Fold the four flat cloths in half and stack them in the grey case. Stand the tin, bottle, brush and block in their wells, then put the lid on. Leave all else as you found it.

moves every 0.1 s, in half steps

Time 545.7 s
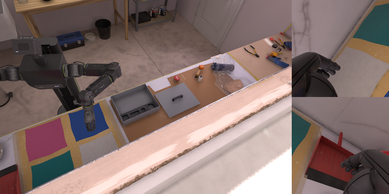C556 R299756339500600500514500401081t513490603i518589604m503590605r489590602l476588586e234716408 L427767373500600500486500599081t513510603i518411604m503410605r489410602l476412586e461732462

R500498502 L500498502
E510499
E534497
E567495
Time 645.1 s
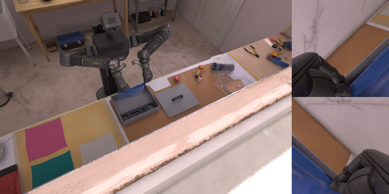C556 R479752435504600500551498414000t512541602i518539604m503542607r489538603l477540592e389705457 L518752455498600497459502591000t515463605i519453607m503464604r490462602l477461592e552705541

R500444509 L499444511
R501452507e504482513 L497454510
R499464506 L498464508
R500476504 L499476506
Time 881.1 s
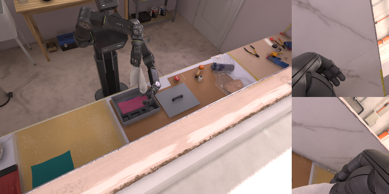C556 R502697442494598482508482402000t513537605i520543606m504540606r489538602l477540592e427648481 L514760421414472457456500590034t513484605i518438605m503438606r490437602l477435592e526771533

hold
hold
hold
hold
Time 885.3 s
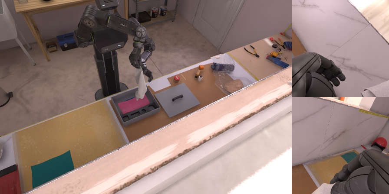C556 R504700440525593471444489418000t513537605i520543606m504540606r489538602l477540592e433648486 L519756467478491403403500522034t512484605i518438605m503438606r490437602l477435592e528777583

R499502502493520489500e522502526 L445492524503468499500
R499502502493520489500 L445494519503468499500
R499502502493520489500e523502525 L445494515503468499500
R497500501493520492500 L446494510503468499500
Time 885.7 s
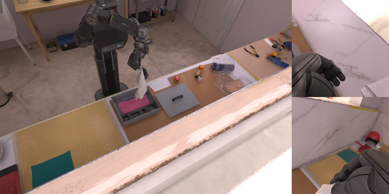C556 R505700440526590466436490424000t513537605i520543606m504540606r489538602l477540592e436648490 L512756470494492400400500506034t512484605i518438605m503438606r490437602l477435592e513784580

R499500502493520492500e523504527 L446494506503468499500
R499500502493518492500 L448494502502470501500
R499500502493516492500e522506526 L448494498502472501500
R499500502496512495500 L452496495502476501500e416510465
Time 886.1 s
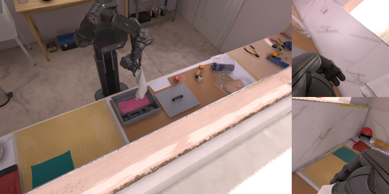C556 R505700440527587459426491433000t513537605i520543606m504540606r489538602l477540592e439649494 L503755471514494401401500486034t512484605i518438605m503438606r490437602l477435592e498788574

L455496495503478499500e416506470
L462496494503482499500e422500476
L466496494502486501500e430498481
L473498494502488501500
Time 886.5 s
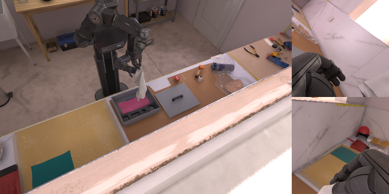C556 R505700440526587457424491435000t513537605i520543606m504540606r489538602l477540592e441649495 L497755470525496403403500475034t512484605i518438605m503438606r490437602l477435592e485788570

L480498495502490501500
L486498496
hold
hold
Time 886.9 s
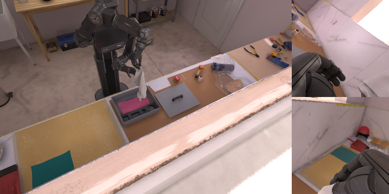C556 R505700440526587457424491435000t513537605i520543606m504540606r489538602l477540592e441649495 L495755469529497404404500471034t512484605i518438605m503438606r490437602l477435592e480788568

hold
hold
hold
hold
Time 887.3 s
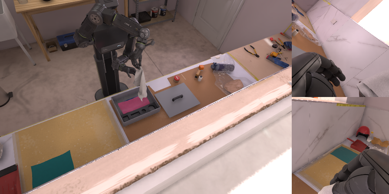C556 R505700440526587457424491435000t513537605i520543606m504540606r489538602l477540592e441649496 L495754469529497404404500471034t512484605i518438605m503438606r490437602l477435592e480788568

L501500503
hold
hold
hold
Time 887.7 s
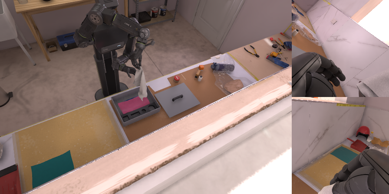C556 R505700440526587457424491435000t513537605i520543606m504540606r489538602l477540592e441649495 L495755469529497404404500471034t512484605i518438605m503438606r490437602l477435592e480788568

hold
R496494502 L497494501
R496482502e502482501 L497480501e500482500
R499464502e502464501 L499462502e500464500
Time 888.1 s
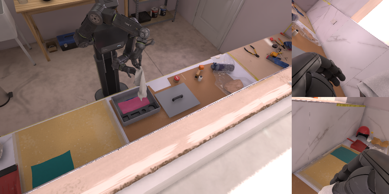C556 R505700440526587457424491435000t513537605i520543606m504540606r489538602l477540592e440649496 L495754469529497404404500471034t512484605i518438605m503438606r490437602l477435592e480787568

R499450502e502450501 L498450503e502450501
R498448503e503446499 L498450503e502446501
R498458503e501456498 L499458502e502456501
R497474501
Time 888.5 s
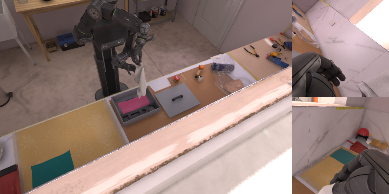C556 R505692440526586457424491435000t513537605i520543606m504540606r489538602l477540592e441640496 L495746469529497404404500471034t512484605i518438605m503438606r490437602l477435592e480779568

hold
R497496501 L497496501
hold
hold
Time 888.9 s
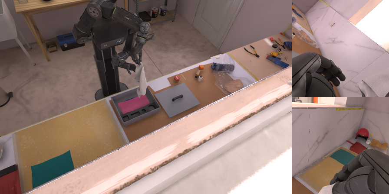C556 R505691440526587457424491435000t513537605i520543606m504540606r489538602l477540592e441639496 L495745469529497404404500471034t512484605i518438605m503438606r490437602l477435592e480778568

hold
hold
hold
hold
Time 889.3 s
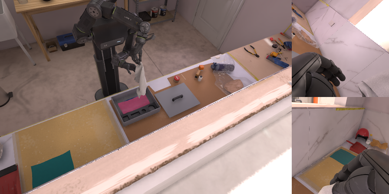C556 R505691440526587457424491435000t513537605i520543606m504540606r489538602l477540592e441639496 L495745469529497404404500471034t512484605i518438605m503438606r490437602l477435592e480778568

hold
hold
hold
hold
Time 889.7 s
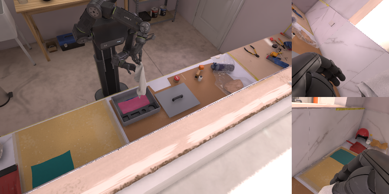C556 R505691440526587457424491435000t513537605i520543606m504540606r489538602l477540592e441639496 L495745469529497404404500471034t512484605i518438605m503438606r490437602l477435592e480778568

hold
hold
hold
hold
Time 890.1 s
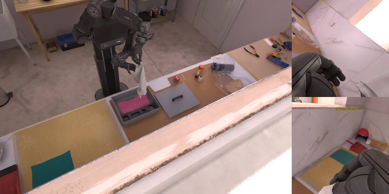C556 R505691440526587457424491435000t513537605i520543606m504540606r489538602l477540592e441639496 L495745469529497404404500471034t512484605i518438605m503438606r490437602l477435592e480778568

L497500501499498495500
L496500500500496488500
L492500498499492481500
L491500495500490477500
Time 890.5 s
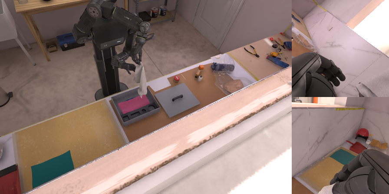C556 R505691440526587457424491435000t513537605i520543606m504540606r489538602l477540592e441639496 L495745469531495405405505469034t512484605i518438605m503438606r490437602l477435592e481778567

L490500494500488472500
L488500493498486467500
L486500492500484461500
L485500489499482458500
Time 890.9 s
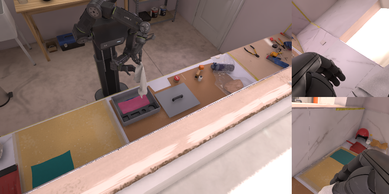C556 R505691440526587457424491435000t513537605i520543606m504540606r489538602l477540592e441639496 L493745467537489408410521462034t512484605i518438605m503438606r490437602l477435592e482778564

L485500489498482455500
L486498488499482453500
L487498486499482453500e513498470
L490498485500482456500e503498474
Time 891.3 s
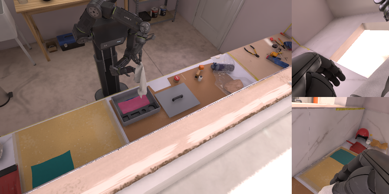C556 R505691440526587457424491435000t513537605i520543606m504540606r489538602l477540592e441639496 L491744465543476413425545451034t512484605i518438605m503438606r490437602l477435592e485778559

L490498485499484458500e497498477
L493498484500484461500e494498478
L495496485499486462500e494496478
L497496485499486465500e494496478
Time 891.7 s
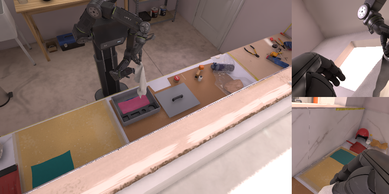C556 R505691440526587457424491435000t513537605i520543606m504540606r489538602l477540592e441639496 L491744463544467416440559446034t512484605i518438605m503438606r490437602l477435592e484778555

L497494485498486467500e496496479
L500496484499486469500e497496477
L500494484500488472500e499496478
L500494484501490475500e500496479
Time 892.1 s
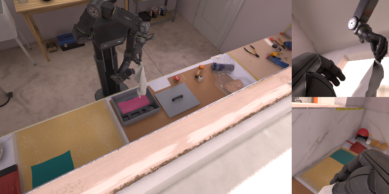C556 R505691440526587457424491435000t513537605i520543606m504540606r489538602l477540592e441639496 L491743460544459420456568441034t512484605i518438605m503438606r490437602l477435592e483777552

L502492485501492475500e502496480
L503492483500492477500e503496479
L505492484499492481500
L505492484500494484500
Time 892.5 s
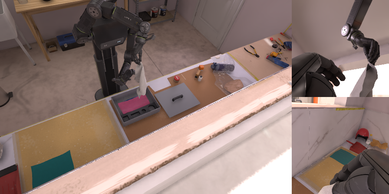C556 R505691440526587457424491435000t513537605i520543606m504540606r489538602l477540592e441639496 L491742457542453422469573439034t512484605i518438605m503438606r490437602l477435592e484776548

L506490482501494487500
L506490482500496488500
L507490483
L507490483500498496500
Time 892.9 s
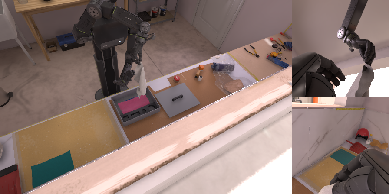C556 R505691440526587457424491435000t513537605i520543606m504540606r489538602l477540592e441639496 L493740454541450424476575438034t512484605i518438605m503438606r490437602l477435592e486776545

L509488484
L510486483e519494479
L513484482e525492477
L513484482e527492477
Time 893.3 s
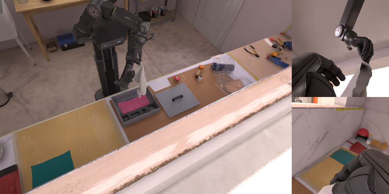C556 R505690440526587457424491435000t513537605i520543606m504540606r489538602l477540592e441639496 L495738450541450424476575438034t512484605i518438605m503438606r490437602l477435592e488775542

L512486484e524492479
L512488486e520494482
L509490489e516494484
L507490492
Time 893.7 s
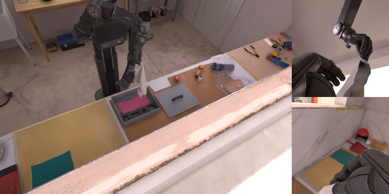C556 R505691440526587457424491435000t513537605i520543606m504540606r489538602l477540592e441639496 L497736448541450424476575438034t512484605i518438605m503438606r490437602l477435592e492774539

hold
L501496498
hold
hold
hold
